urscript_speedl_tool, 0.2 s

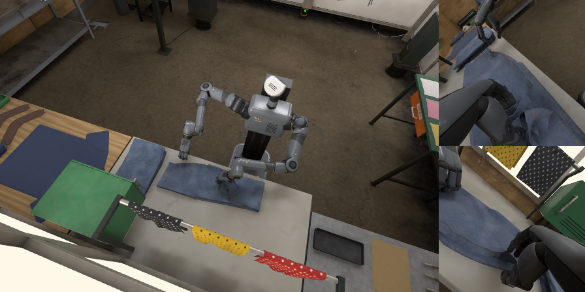R -169 1392 746, -5 98 -19, -25 -20 -95, 37, tips 17 20 123, 26 73 124, 6 74 124, -15 73 121. L 114 1421 577, 20 98 -6, 93 -21 -30, 48, tips 17 -14 124, 26 -78 125, 6 -79 125, -15 -79 121. Base. Camera 2290, 4 86 51, 100 -5 0

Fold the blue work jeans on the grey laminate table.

speedl(in_tool([0.000, 0.000, 0.000, 0.00, 0.00, 0.00]), a=5) # right
rq_move(157) # right
set_thumb([0.000, 0.000, 0.000]) # right
set_index([0.000, 0.000, 0.000]) # right
set_middle([0.000, 0.000, 0.000]) # right
set_ring([0.000, 0.000, 0.000]) # right
speedl(in_tool([0.000, -0.060, -0.017, 0.32, 0.00, 0.02]), a=5) # left
rq_move(129) # left
set_thumb([0.000, 0.000, 0.000]) # left
set_index([0.000, 0.000, 0.000]) # left
set_middle([0.000, 0.000, 0.000]) # left
set_ring([0.000, 0.000, 0.000]) # left
set_base([0.000, 0.000, 0.00])
